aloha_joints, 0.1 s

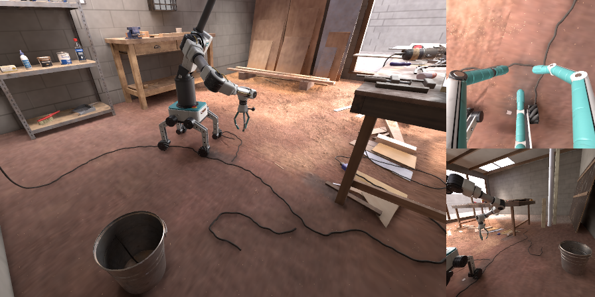R joints 89 42 -95 100 -121 70 8, 537 -129 290, 0 -1 -100, -54 -84 1, 50, tips 0 -32 200, 27 16 199, -27 16 200. Torso joints 18. Base. Camera 871 -1581 1009, -28 81 -52, 95 31 -3
[1.552, 0.737, -1.653, 1.751, -2.114, 1.218, 0.135, 0.29, 0.000, -0.032, 0.200, 0.027, 0.016, 0.199, -0.027, 0.016, 0.200, 0.018, 0.000, 0.000, 0.000]

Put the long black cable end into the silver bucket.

[1.561, 0.725, -1.747, 1.705, -2.124, 1.118, -0.336, 0.29, 0.000, -0.032, 0.200, 0.027, 0.015, 0.199, -0.027, 0.016, 0.200, 0.018, 0.000, 0.000, 0.000]
